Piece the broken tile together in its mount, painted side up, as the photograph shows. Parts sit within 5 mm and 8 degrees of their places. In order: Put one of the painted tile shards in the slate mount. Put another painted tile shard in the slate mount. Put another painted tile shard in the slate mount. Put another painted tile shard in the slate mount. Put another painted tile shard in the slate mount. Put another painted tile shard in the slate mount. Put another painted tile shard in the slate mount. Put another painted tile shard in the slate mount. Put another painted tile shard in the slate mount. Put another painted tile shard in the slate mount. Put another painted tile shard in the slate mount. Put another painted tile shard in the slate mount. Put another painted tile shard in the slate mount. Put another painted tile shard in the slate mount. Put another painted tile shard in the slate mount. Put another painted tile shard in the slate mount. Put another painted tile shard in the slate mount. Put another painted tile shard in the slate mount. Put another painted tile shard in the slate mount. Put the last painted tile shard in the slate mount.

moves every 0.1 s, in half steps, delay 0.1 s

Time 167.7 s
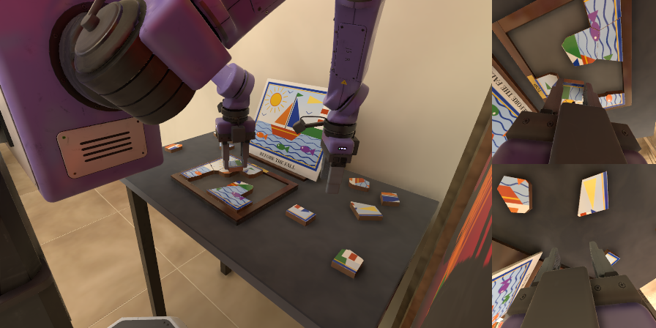C526 R555584391500600500493500400059e528469340 L493583408500600501406500467040e433495454

R651502499 L553502394499446498500e561504408
R635506511 L547506410499454498500
R604508521 L535510433499464498500
R576510522 L524514452499474498500
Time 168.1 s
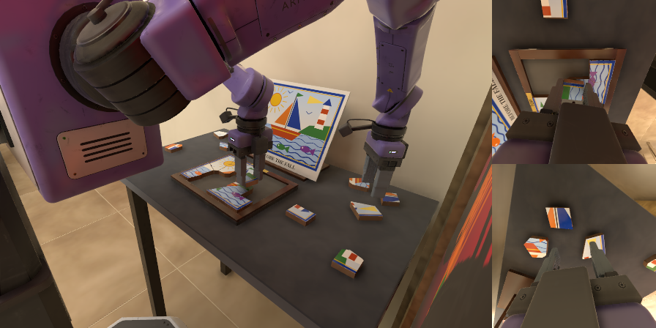C526 R579585390500600500493500400059e534482341 L502583391500600501420500441040e443496439

R547510520 L514514472499484498500
R525508515 L508510483
R510504508 L504506494
hold
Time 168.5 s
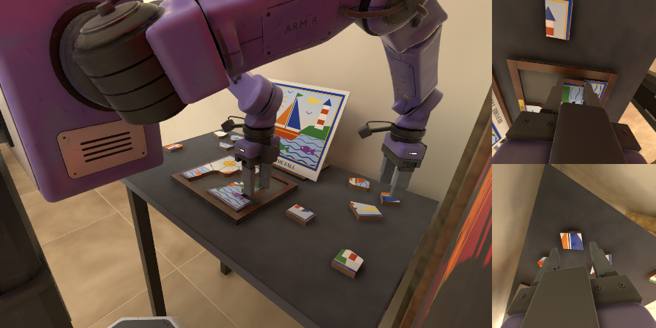C526 R588587393500600500493500400059e535487344 L504586386501600501426501433040e445497435

R501500502
hold
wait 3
R498504501 L500502500500498500500
R498508501501502502500 L500506500
